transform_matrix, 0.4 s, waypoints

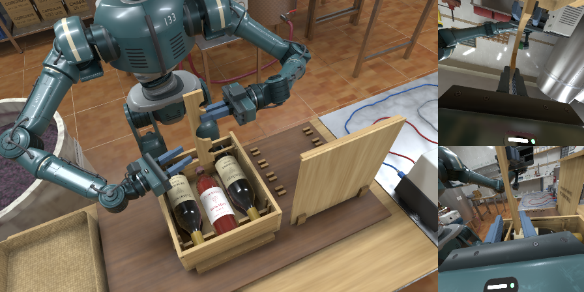R 432 -45 247, -24 97 0, 97 24 2, 36. L 426 34 357, -1 -100 0, 100 -1 0, 8. Base. Camera 950 -92 876, -61 18 -77, 39 92 -9
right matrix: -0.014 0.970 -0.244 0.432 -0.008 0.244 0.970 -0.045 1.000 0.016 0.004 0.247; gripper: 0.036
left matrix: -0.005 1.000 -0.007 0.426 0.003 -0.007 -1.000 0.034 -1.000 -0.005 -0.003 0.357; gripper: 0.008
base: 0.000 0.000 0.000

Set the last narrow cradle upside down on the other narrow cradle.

right matrix: -0.001 1.000 -0.018 0.426 -0.010 0.018 1.000 0.000 1.000 0.001 0.010 0.247
left matrix: -0.004 1.000 -0.007 0.426 0.004 -0.007 -1.000 0.034 -1.000 -0.004 -0.004 0.357; gripper: 0.000
